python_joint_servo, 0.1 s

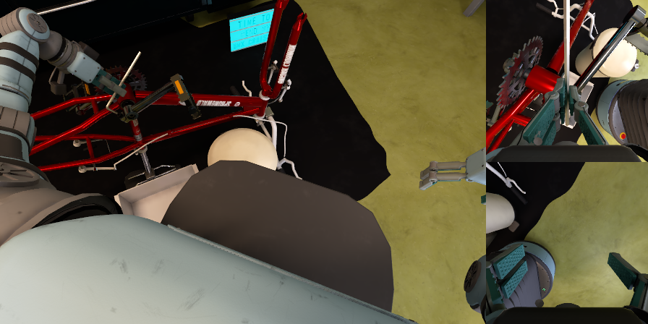R joints 31 24 83 22 -114 -3, 429 -354 629, 0 0 -100, 0 -100 0, 120. L joints 26 53 56 67 -86 -42, 410 509 636, 27 -27 -92, -30 -94 18, 4. Torso joints 133. Camera 78 22 1192, 40 15 -90, 35 -94 0
right.servo_j([0.538, 0.415, 1.443, 0.389, -1.992, -0.056])
right.gripper.move(0.120)
left.servo_j([0.448, 0.924, 0.984, 1.172, -1.500, -0.733])
left.gripper.move(0.004)
torso.move(0.133)

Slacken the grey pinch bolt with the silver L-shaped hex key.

left.servo_j([0.429, 0.929, 1.010, 1.180, -1.492, -0.746])
left.gripper.move(0.000)
